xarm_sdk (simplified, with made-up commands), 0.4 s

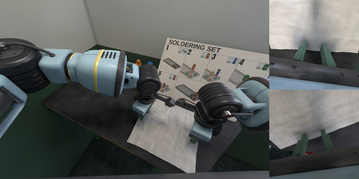R 328 -242 23, -12 -14 -98, 78 -62 0, 36. L 425 -52 21, -3 -3 -100, -80 60 1, 36. Base. Camera 216 -2 431, 66 -2 -75, -3 -100 0
right.set_servo_cartesian([328.0, -241.7, 22.8, -179.8, 10.7, 51.7])
right.set_gripper_position(280)
left.set_servo_cartesian([424.6, -52.5, 21.5, 179.5, -2.4, -126.5])
left.set_gripper_position(280)
base.move(0.0, 0.0, 0.0)

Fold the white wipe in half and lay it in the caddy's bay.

right.set_servo_cartesian([324.8, -238.6, 8.2, -179.8, 10.7, 51.2])
left.set_servo_cartesian([422.0, -49.0, 5.8, 179.5, -2.4, -126.5])
base.move(-0.1, 0.0, 0.0)
